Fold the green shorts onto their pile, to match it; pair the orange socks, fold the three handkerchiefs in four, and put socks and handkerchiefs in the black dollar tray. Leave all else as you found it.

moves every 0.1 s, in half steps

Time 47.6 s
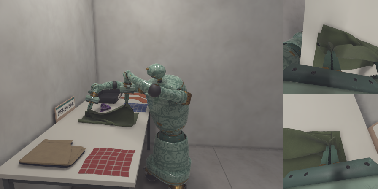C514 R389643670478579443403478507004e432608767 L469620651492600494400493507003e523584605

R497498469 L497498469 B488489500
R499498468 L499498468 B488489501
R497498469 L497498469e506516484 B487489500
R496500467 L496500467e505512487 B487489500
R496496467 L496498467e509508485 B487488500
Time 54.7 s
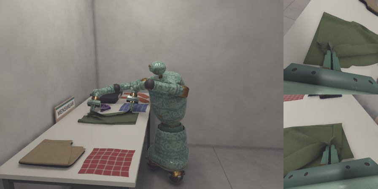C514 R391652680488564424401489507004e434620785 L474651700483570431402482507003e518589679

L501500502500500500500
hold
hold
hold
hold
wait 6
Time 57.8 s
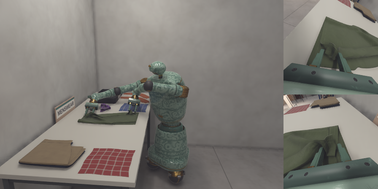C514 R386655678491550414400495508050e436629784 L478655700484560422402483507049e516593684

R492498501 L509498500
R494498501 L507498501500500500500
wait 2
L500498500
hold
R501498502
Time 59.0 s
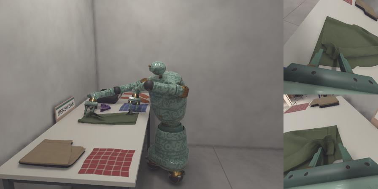C514 R385653681491552415400495507050e435626785 L479652701484565426402484507049e517591682

R503476531513502501500 L503472516520504495500e510484478
R505474531515502500500 L502472514524504494500e511494466
R505474526515500500497 L501476506525502493497e512500459
R508472523516500502497 L499478498528502494500e515500456
R515474519517502503500 L498478496528502494500e518500452
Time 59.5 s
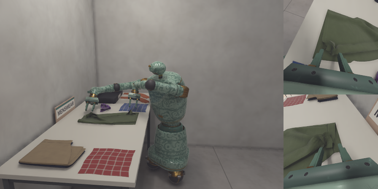C514 R386647689490563423401493507047e434619790 L479646703486580442401488506046e520589673

R519474518517502503500 L497478493528504494500e517506455
R521478517517500503500 L496482491528504494496
R522478514517500503500 L494482487528502494500
R525480513517502503497 L495484485528502494500
R525480511514502502500 L495488485528502494500
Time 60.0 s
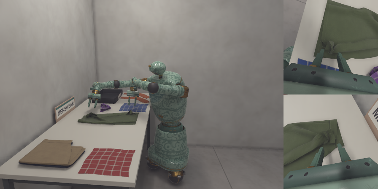C514 R391642693486574434401489508044e433611793 L477641700490593465401492506042e524593661

R524480509514500502500 L495492485528502494497
R521482508517500503500 L496494486528502494500
R519484509519502503500 L496496486528502494500
R517486508518502501500 L499498487529502496500
R515486509516502502496 L499500487529502496500
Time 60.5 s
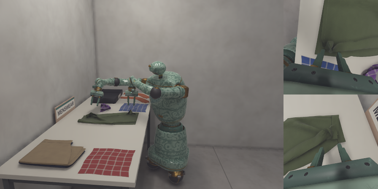C514 R396638695484583446401485507044e433604791 L476640696495599490400495507039e529601652

R513484509517502503500 L498502486527500497500
R515486509519502503500 L498504486527500497496
R514486507518504501500 L498504486529500496500
R512488508516504502496 L498506486529502496497e515546484
R512488508517502503500 L498508486529502496500
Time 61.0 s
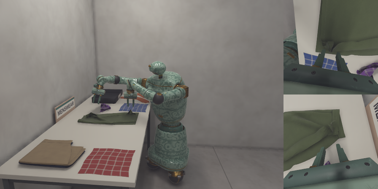C514 R399634697480590460402482508036e434598787 L476641692499599516400497507035e533612646

R512488508516502502500 L500510485527500497500
R511490506516504502500 L499510483525500497500
R510490507514504502500 L500510485523500496500
R507494506512502501500 L500510489518500496500
R504494505509500500497 L500506491514500498500
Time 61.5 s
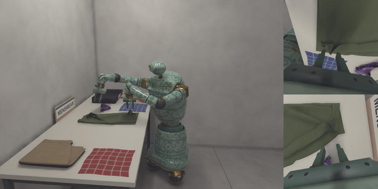C514 R402632699478594473402479507036e435593783 L475644687502593538400499507035e537620644

R503496503506500499500 L499506494510500498500
R504496500504500500500 L501502497506500499500
hold
hold
hold
hold
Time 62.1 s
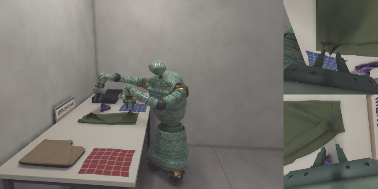C514 R402632699478595476402479507033e436592781 L475645687503590542400500507035e537622643

hold
L498506496
L494512492498500501505
L487522486496502500500
L483530481494502501511
L482534480494500501500
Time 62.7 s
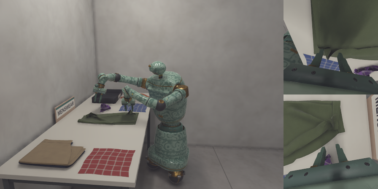C514 R402632699478595476402479507033e436592781 L473650684503591540400500508046e536624645

L483534477
L487526482496500502500
L491516489496500502500
L496508495
L500502500
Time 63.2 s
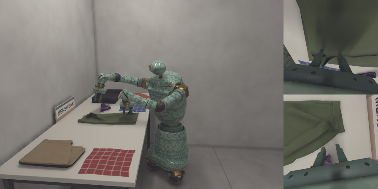C514 R402632699478595476402479507033e436592781 L470656680503593538400500507046e535627647

hold
hold
hold
L501502502
L501504502
L503506501
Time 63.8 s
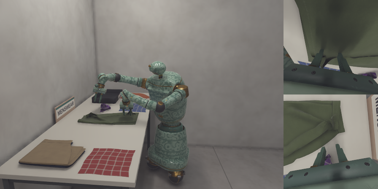C514 R402632699478595476402479507033e436592781 L470657680503593537400500507046e536627647

L502506499
L502506499
L501504502
L501504502
L501506502
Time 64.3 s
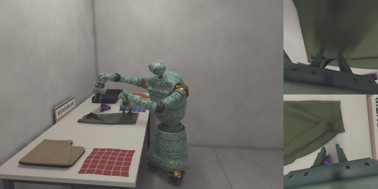C514 R402632699478595476402479507033e436592781 L470659680503593537400500507046e536629647

L501506502
L501506502
L502506499
L502506499
L503506501
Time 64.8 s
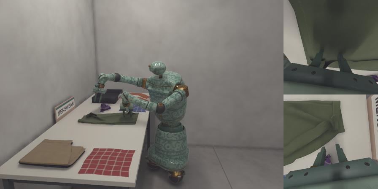C514 R402632699478595476402479507033e436592781 L470661680503593537400500507046e536630647

L501498502
hold
hold
hold
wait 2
L502496504
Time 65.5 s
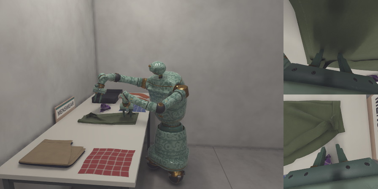C514 R402632699478595476402479507033e436592781 L470660680503593537400500507046e536630647

L501494508500500500503
L502494514498500501500
L505496520496500502503
L506498524
L506498524496500500503
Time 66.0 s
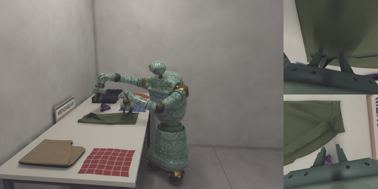C514 R402632699478595476402479507033e436592781 L470660684502593536400500507054e536630647

L504498524496498500500
L505498526496500500503
L507500525496500500500
L507500525496500500500
L505500526496500500500
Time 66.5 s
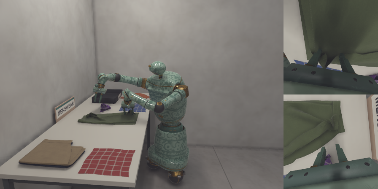C514 R402632699478595476402479507033e436592781 L472660691502595531400500507057e534629648

L505500526494500501505
L504500524
L506498524496500502503
L507498525496500500500
L507498525496500500500
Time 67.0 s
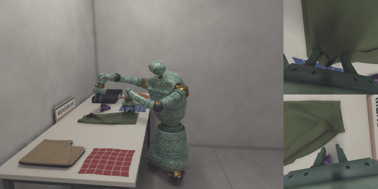C514 R402632699478595476402479507033e436592781 L473660697502596527400500507065e533628650

L504500524496500500500
L505500522496500500503
L504500518
L503498512498500501500
hold
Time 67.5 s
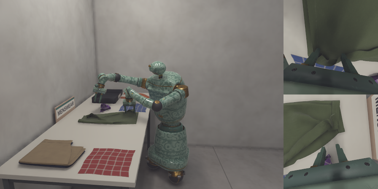C514 R402632699478595476402479507033e436592781 L473660701501597524400500507068e531627652

L502498504
hold
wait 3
L503498503498500501500
L503498507496502500505
L507498515494502501500
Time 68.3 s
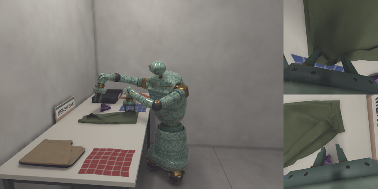C514 R402632699478595476402479507033e436592781 L474660702501597523400500507072e530627652

L509498520489500500505
L508498523487500501500
L509500525487500501503
L509500525489500500500
L509500525489500500504e486490517
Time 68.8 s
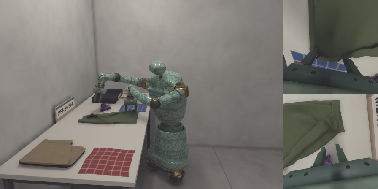C514 R402632699478595476402479507033e436592781 L475660708501599513400500507080e527623655

L509500525487500501500e485490520
L509500525487500501503
L509500525487500499500
L509500525488500499504
L509500525489500500500
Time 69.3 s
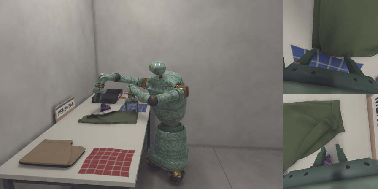C514 R402632699478595476402479507033e436592781 L477660715500600501400500507091e523619661

L511500524487500501503
L511500524487500501500
L508500523487500501504
L508500523489500500500
L507500521489500500500
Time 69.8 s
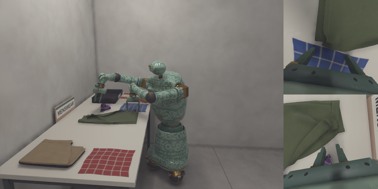C514 R402632699478595476402479507033e436592781 L479660721499600490400500507098e519613667

L507498516492500501500
L505498511494500501500
hold
hold
hold
hold
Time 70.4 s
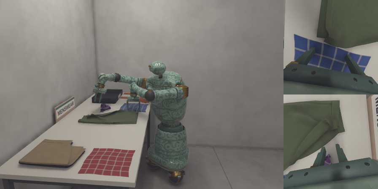C514 R402632699478595476402479507033e436592781 L480660723499599486400500507098e518611670

L502488499
L501474497500500500494
L502452490500498500500
L503436483500496500493e509456485
L504436474500494500500
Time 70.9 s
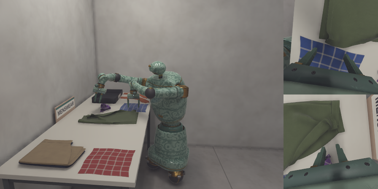C514 R402632699478595476402479507033e436592781 L480651721499599486400500506087e519604669

L505444467500492500494
L506454460500492500500
L507462453500490500495
L509468443497490499500
L512470435497490499495
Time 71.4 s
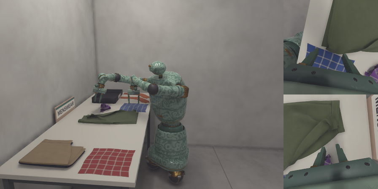C514 R402632699478595476402479507033e436592781 L482639710500599486400500498076e524594661

L515472427497490499500
L518476419497490499495
L520480414497490499500e547494444
L520484408497490499496e550498445
L522488407497492499500e552504446
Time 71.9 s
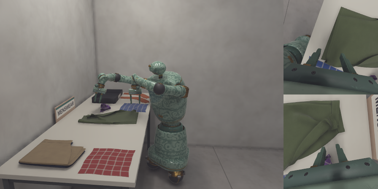C514 R402632699478595476402479507033e436592781 L487634688502599484401500489062e536591646

L520492414497492499500
L517496435
L510498458500496500500
L504498480
hold
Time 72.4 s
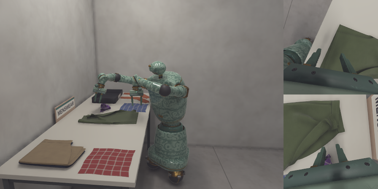C514 R402632699478595476402479507033e436592781 L490633672502599484401500484062e545592638

hold
hold
hold
hold
B501501499
B502503497
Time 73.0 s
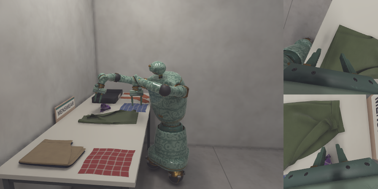C514 R402632699478595476402479507033e436592781 L490632672503599484401500485062e544592638

B504505495
B505507493
B507510491
B508512489
B510513487
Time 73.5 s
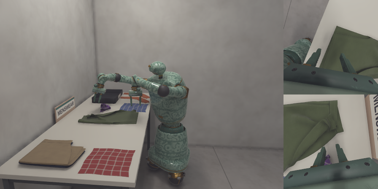C514 R401632699477595477403479510033e437592780 L487633669502599484401500488062e541592634

B511515486
B512517484
B513518483
B514520481
B515521480
